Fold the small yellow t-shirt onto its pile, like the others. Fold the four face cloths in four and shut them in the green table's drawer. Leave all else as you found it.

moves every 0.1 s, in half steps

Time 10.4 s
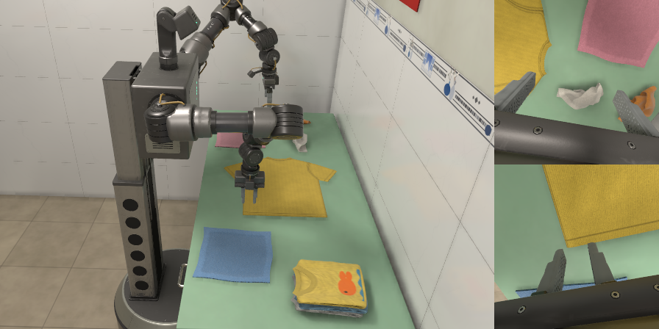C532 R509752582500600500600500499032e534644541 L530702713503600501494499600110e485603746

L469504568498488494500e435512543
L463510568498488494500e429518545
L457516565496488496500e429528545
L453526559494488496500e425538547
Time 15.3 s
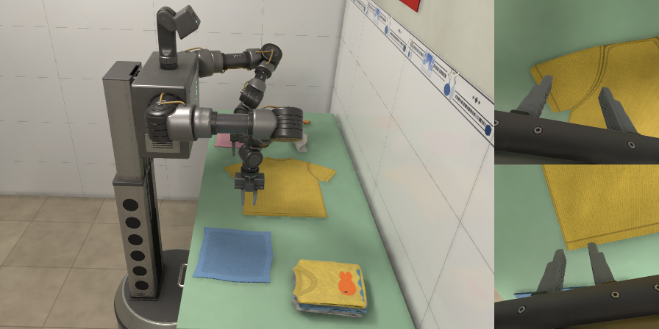C532 R509754583500600500600500499032e535646541 L502750666500600500600500499065e529651713

R498514500 L460528477500500500484
R498514500 L460530477
R498514500 L460530475500500500490
R500518500 L466530478
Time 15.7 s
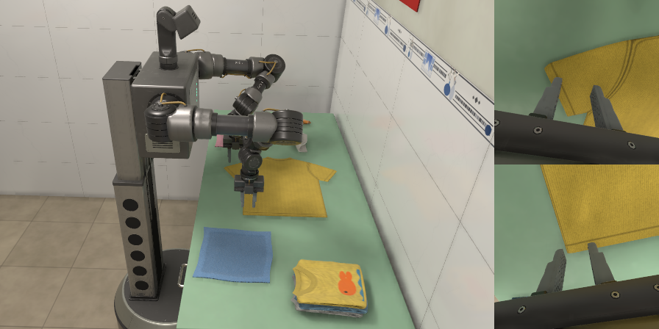C532 R509757583500600500600500499032e535649541 L494756662500600500600500499041e532659703

R500522500e498534492 L474528482500500500493
R500524500 L482528486
R500524500 L482528488
R502520500 L488522490
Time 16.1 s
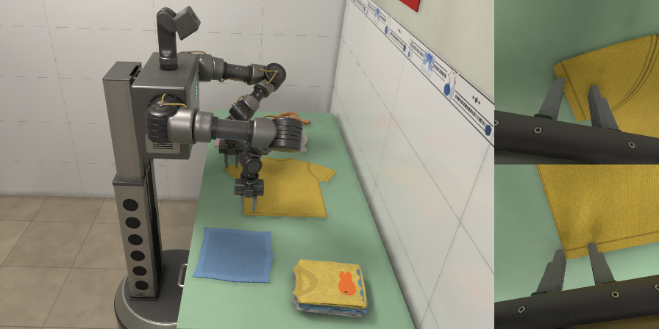C532 R509761583500600500600500499032e535655540 L490761659500600500600500499034e533667696

R498516500 L492516496
R498512500 L498512500
R500510500e498520490 L500512502
R500512500e496528488 L500512500
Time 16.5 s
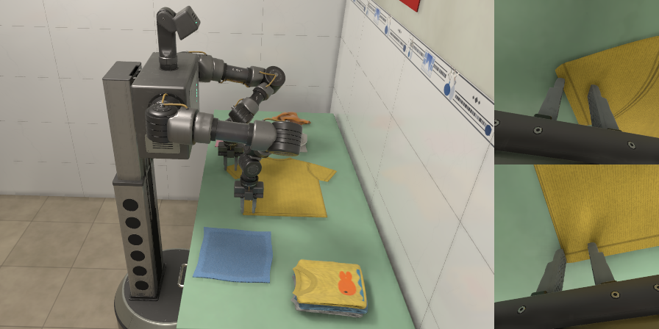C532 R509764583500600500600500499032e534658540 L489764659500600500600500499034e532670696

R500512500e496528488 L500512500
Re496522492
R500506500
hold
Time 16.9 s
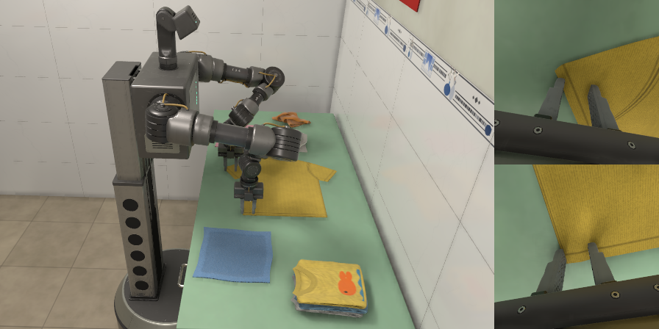C532 R509765583501600500600499499032e534662538 L489765659500600500600500499034e532671697

hold
R502506500500500502493 L504506500500500500493
R504506500500500502490 L506506500500500500490
R508504500500500502490 L508504500500500500490
R510504500 L510504500500500500490
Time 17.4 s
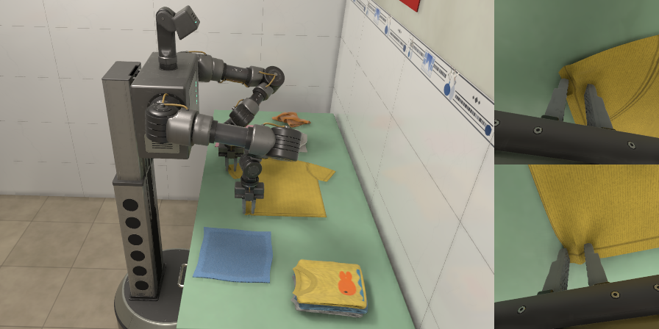C532 R510765583500600500600500500022e534662538 L490765659500600500600500499024e532671697

R508504500500500500490 L510504500500500500490
R508504500500500500490 L512504500500500500490
R506504500500500500496 L510504500500498500493
R508504500500500502494 L510504500500498500493
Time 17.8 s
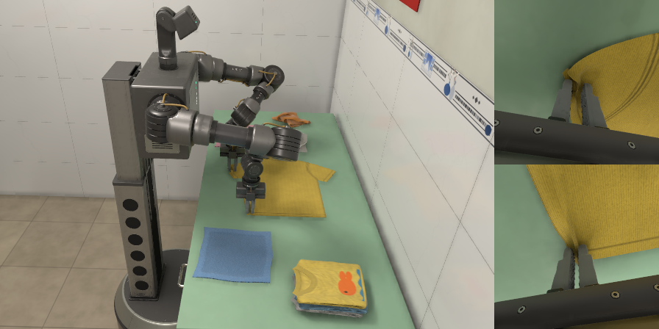C532 R511765583500600500600500500007e534661537 L491765659499600500600501499015e531670699

R508504500 L510504500500500500493
R508504500 L510504500500500500495
hold
hold
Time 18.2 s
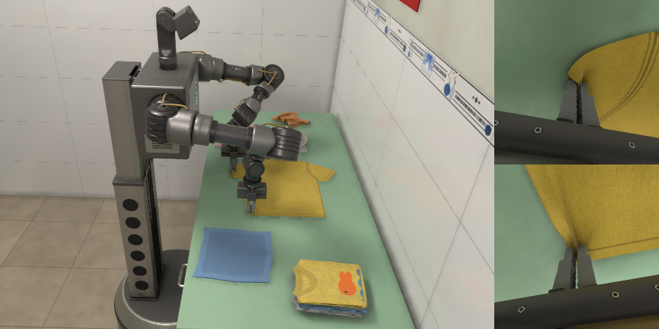C532 R512765583499600500600501500005e534661537 L493765659499600500600501500003e531670700

R504504500
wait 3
R506496500500500502500 L512482500500500502500
R508486500500500508500 L522460500500500506500
R510480500500500510500 L530444500500500508500e506428520
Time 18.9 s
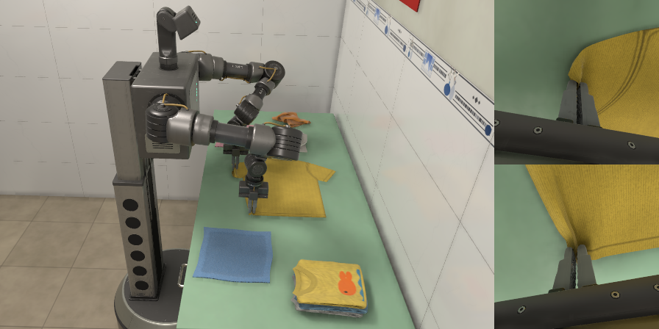C532 R513763583496600500600504500005e534660536 L495760659497600500600503500003e532666701

R510480500500500512500 L532444500500500510500e502426526
R510480500500500512500 L532448500500500510500
R512480500500500512500 L538450500500500510500
R512484500500500512500 L542456499500500510500
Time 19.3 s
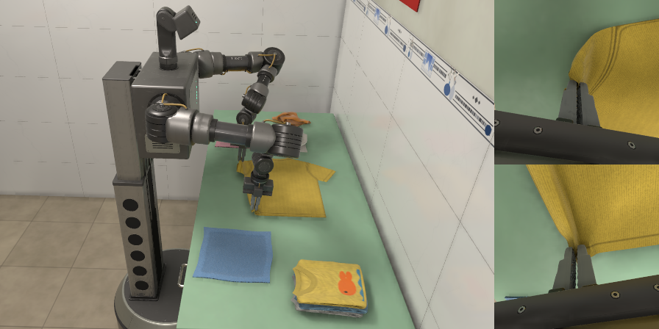C532 R515759583489599500599511500005e534656534 L502750659491600500600509499003e532653706

R514486500500500510500 L546458499500500510500
R516486500500500510500 L546464499500500510500
R516484500500500512500 L550466499500500510500
R516488500500502512500 L552472499500500510500
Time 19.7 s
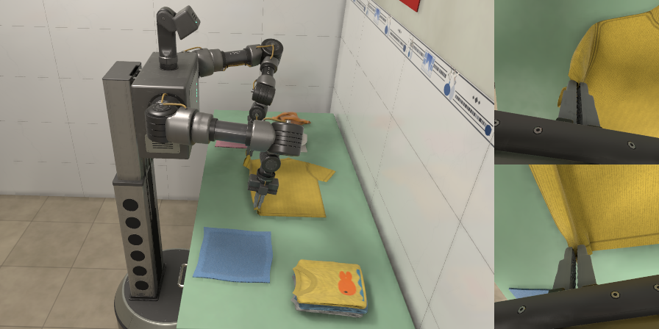C532 R518756583482598500598518500005e534654532 L511743658484599500599516499003e530645710

R518490500500502512500 L552478499500500510500
R518494500500500512500 L554484499500500508500
R518494500500500512500 L554490501500500508500e500486496
R516498500500500510500 L556496501500500508500e504486488
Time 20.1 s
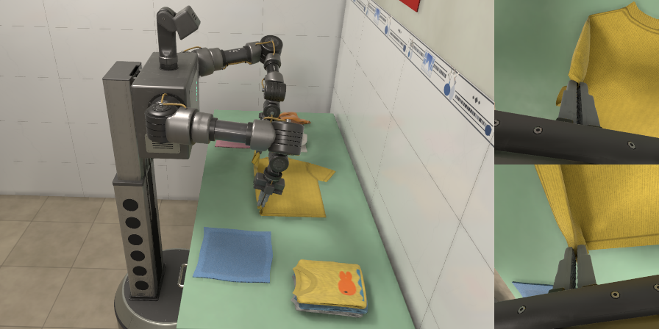C532 R521755583474597500597526499005e534653532 L521740659478598500598522499003e529641711

R516498500500500510500 L554502501500500510500e506494482
R516500500500500510500 L556506499500500508500
R516504500500500512500 L554514499500500508500
R518504500500500512500 L552518499500500508500
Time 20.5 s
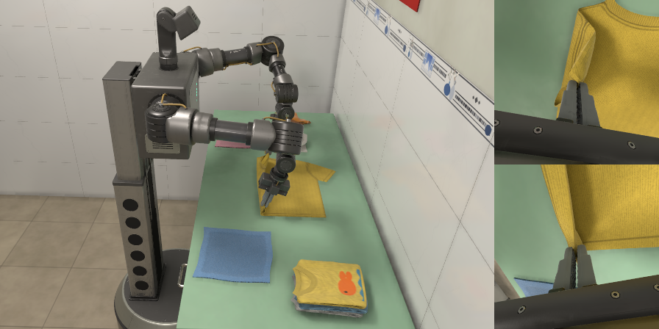C532 R524755583468595501595532499005e534654533 L531741658473596500596527499003e531641707

R516506500500500512500 L550524499500500510500
R514508500500500512500 L548528499500500510500
R514508500500500510500 L546532499500500510500
R514510500500500510500 L542536499500500508500
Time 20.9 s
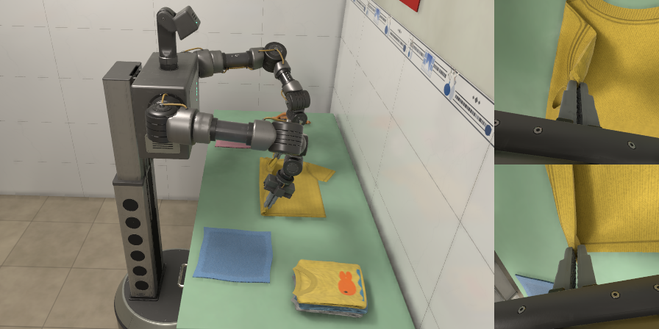C532 R528757583460592501592540499005e534655536 L541747658466594500594534499003e533646700

R514510500500500510500 L540540499500500508500
R512514500500500512500 L536544500500500508500
R510514500500500512500 L534546500500500508500
R508516500500500512500 L530548500502500508500
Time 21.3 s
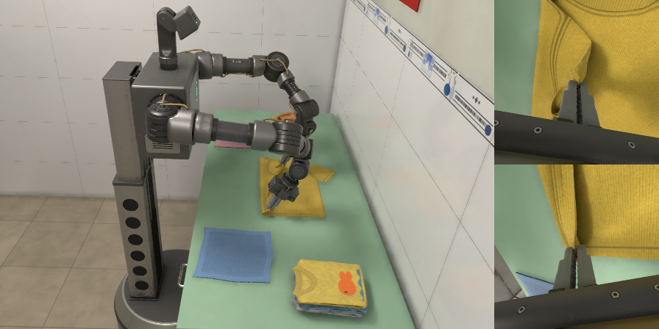C532 R530759583453588501588547499005e534658541 L548756658461592500592539499003e535653691

R508514500500500510500 L526546500502500508500e501554444
L516532500
L506514500500500502500
hold
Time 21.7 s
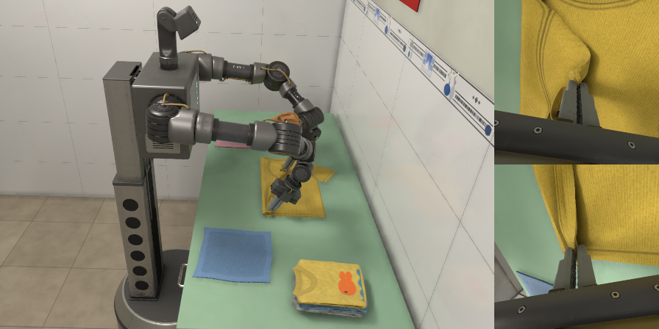C532 R531761583450587501587550499005e534660544 L551761658458591501591542499003e536660683

hold
hold
hold
R496498498500500502508 L494498500500500500510
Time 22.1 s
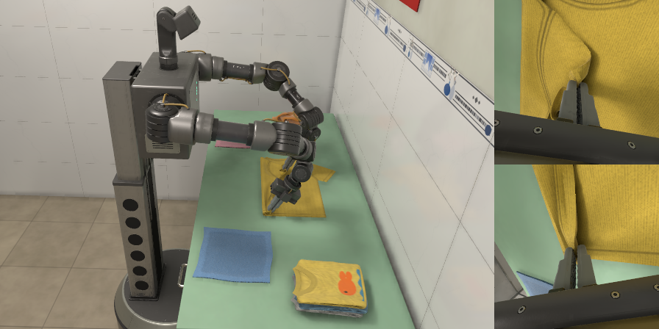C532 R531761583450587501587550499005e534660544 L551761658458591501591542499003e536660683

R490496498500500502521 L490496500500500500524
R486494500 L486494500
R486494500500500500524 L484494500500500500518
R486494500 L484494500
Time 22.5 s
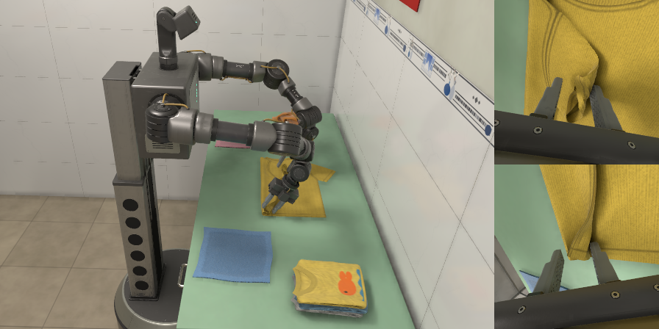C532 R528760582450586501586550499038e534660542 L548760658458591501591542499040e535659686

R488494500 L488494500
R490494502 L492496498
R498496500 L498498500
R514498500500500498500 L512498500500500498500
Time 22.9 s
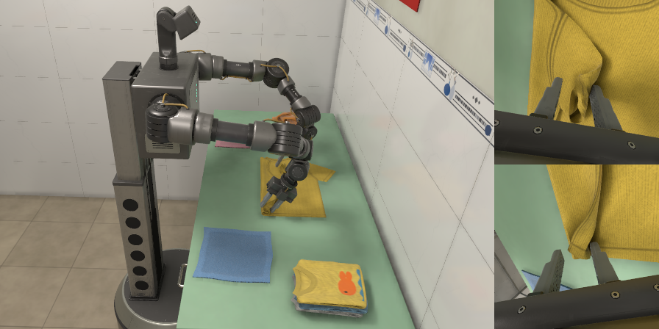C532 R527759583450586501586550499038e534659541 L547759658458591501591542499040e535659688

R528500500 L528498502500500494500
R536500500500500498500 L538498500500500492500
R538498500500500498500 L542498499500500490500
R538498500500500496500 L540498499500500490500
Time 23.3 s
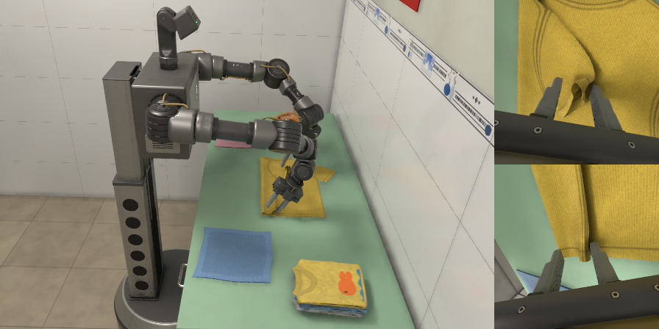C532 R533759583451587501587549499038e534659544 L553759658462592500592538499040e536658685

R538498500 L540498499500500490500
R538498502500500496500 L540498499500500490500
R540498501500500494500 L540496499500500490497
R546490499500500484500 L542488499500500486500
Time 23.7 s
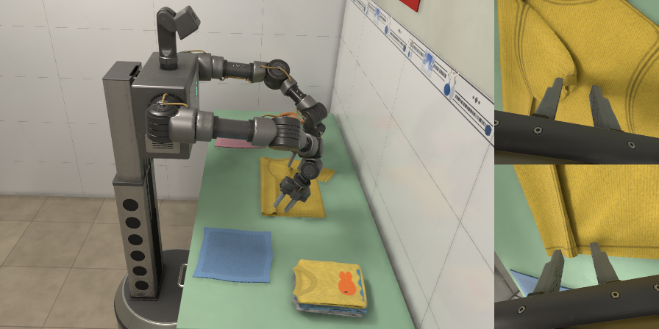C532 R540759582453588501588547499038e534658548 L561759658468595500595532499038e536658682

R552482499500500474497 L542480499500500480500
R558474499500500464500 L542474499500500476500
R556474499500500462500 L540474499500500476500
R558474499500500462500 L544474499500500476500
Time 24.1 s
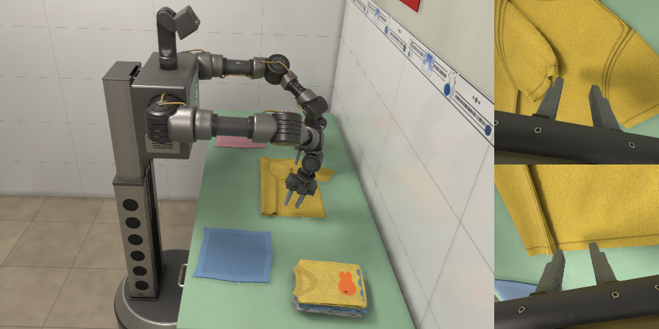C532 R552754582475597500597525499035e535652545 L569754658483599500599517499037e536654686

R560474499500500464497 L542474499500500476497
R560474499500500464500 L542474499500500476500
R556474501500500464500 L540474499500500476500
R534482502500500476500 L526484502500500484500
